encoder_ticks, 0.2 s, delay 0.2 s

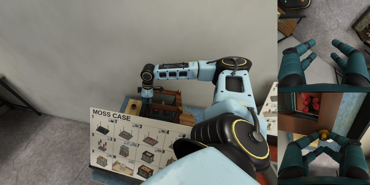R joints 108 77 -120 113 88 -76 -106, 417 -351 202, 0 0 -100, -78 63 0, 19, tips 18 -17 129, 19 18 130, -19 5 125, -19 -6 125. L joints 125 76 -123 103 -82 88 109, 444 393 297, 1 0 -100, 10 100 0, 36, tips 19 26 131, 19 -26 131, -19 -26 131, -19 26 131. Torso joints 795. Base. Head -39 44. Camera 117 -51 699, 56 -45 -70, -62 -78 0
3273,2925,680,3333,3054,1180,839,19,18,-17,129,19,18,130,-19,5,125,-19,-6,125,3467,2912,645,3224,1112,3053,3293,36,19,26,131,19,-26,131,-19,-26,131,-19,26,131,795,0,0,2048,1608,2549

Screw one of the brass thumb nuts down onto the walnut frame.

3289,2931,666,3297,3066,1178,1511,4,18,4,119,19,-15,111,-19,-13,114,-19,12,114,3467,2913,645,3225,1112,3053,3293,36,19,26,131,19,-26,131,-19,-26,131,-19,25,131,795,0,0,2048,1609,2549
